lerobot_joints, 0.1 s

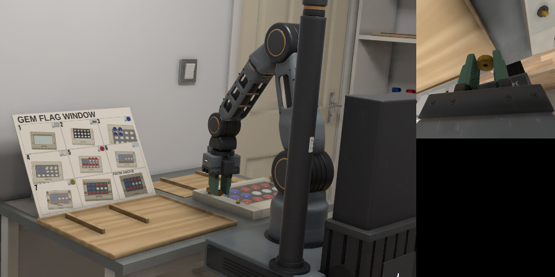R joints 7 9 133 1 39 8, 377 -35 89, 0 1 -100, -27 -96 -1, 25. Torso joints 471. Base. Camera -876 1197 561, 72 -67 -18, -67 -74 7
{"j1.pos": 6.7, "j2.pos": 8.8, "j3.pos": 133.0, "j4.pos": 1.1, "j5.pos": 38.5, "j6.pos": 8.0, "grip.pos": 27, "t1.pos": 470.9, "forward.pos": 0.0, "left.pos": 0.0, "turn_left.pos": 0.0}

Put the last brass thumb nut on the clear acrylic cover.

{"j1.pos": 16.1, "j2.pos": 12.2, "j3.pos": 128.8, "j4.pos": 0.0, "j5.pos": 39.5, "j6.pos": -10.2, "grip.pos": 23, "t1.pos": 470.9, "forward.pos": 0.0, "left.pos": 0.0, "turn_left.pos": 0.0}
